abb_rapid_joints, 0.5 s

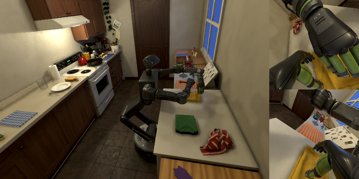R joints 86 12 -84 89 96 -52 -13, 434 146 906, -1 13 -99, 6 99 13, 79, tips 15 0 125, 21 94 126, 4 95 125, -12 95 122, -27 96 106. L joints 85 34 -75 72 105 -81 -50, 547 145 902, -2 13 -99, -5 99 13, 82, tips 15 2 125, 21 -95 126, 4 -95 125, -13 -95 122, -27 -94 107. Torso joints 323. Base. Camera 299 -1379 1795, -27 83 -49, 96 25 -11
T_ROB_R: MoveAbsJ [85.9,11.7,-83.7,88.7,95.6,-51.7,-12.8], vmax, fine, tool0;
T_ROB_R: g_MoveTo 79.4;
T_ROB_R: Set_thumb [15.1,0.2,124.7];
T_ROB_R: Set_index [20.7,94.0,125.6];
T_ROB_R: Set_middle [3.8,95.3,125.3];
T_ROB_R: Set_ring [-12.4,95.3,121.8];
T_ROB_R: Set_little [-27.4,96.4,106.4];
T_ROB_L: MoveAbsJ [85.1,33.9,-75.4,71.8,105.3,-81.1,-50.0], vmax, fine, tool0;
T_ROB_L: g_MoveTo 82.1;
T_ROB_L: Set_thumb [15.3,2.2,124.9];
T_ROB_L: Set_index [21.2,-94.9,125.8];
T_ROB_L: Set_middle [4.3,-94.9,125.3];
T_ROB_L: Set_ring [-12.7,-94.6,121.7];
T_ROB_L: Set_little [-27.1,-94.3,107.2];
Set_torso [323.3];
Set_base [0.0,0.0,0.0];

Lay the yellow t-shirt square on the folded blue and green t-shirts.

T_ROB_R: MoveAbsJ [81.0,23.4,-80.5,97.9,97.8,-46.4,-18.4], vmax, fine, tool0;
T_ROB_R: g_MoveTo 69.1;
T_ROB_R: Set_thumb [15.1,5.0,124.2];
T_ROB_R: Set_index [20.7,89.2,125.5];
T_ROB_R: Set_middle [3.9,89.7,125.4];
T_ROB_R: Set_ring [-12.4,86.3,121.8];
T_ROB_R: Set_little [-27.5,89.0,108.8];
T_ROB_L: MoveAbsJ [88.5,24.8,-79.0,68.9,100.1,-83.4,-42.8], vmax, fine, tool0;
T_ROB_L: g_MoveTo 67.9;
T_ROB_L: Set_thumb [15.2,-4.5,124.4];
T_ROB_L: Set_index [21.2,-87.3,125.7];
T_ROB_L: Set_middle [4.3,-86.0,125.1];
T_ROB_L: Set_ring [-12.7,-85.9,121.7];
T_ROB_L: Set_little [-27.3,-88.4,108.8];
Set_base [0.0,0.1,0.0];
